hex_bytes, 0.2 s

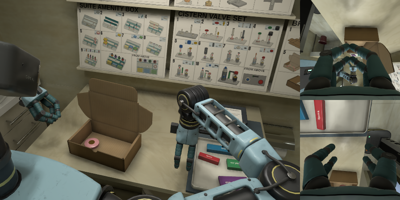R 125 594 583, -1 100 0, -24 0 -97, 68, tips 18 -42 130, 19 42 131, -19 42 131, -19 -42 131. L -333 556 725, 65 71 -27, 38 1 93, 0, tips 18 6 131, 19 -8 130, -19 -7 130, -19 6 131. Base. Camera 690, 1 55 84, 100 -2 0

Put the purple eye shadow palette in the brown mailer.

A237FC83281F7FC761633800800800800800800800800800800800800800800800800800800FFF800800800800800800800800800800800800800800800
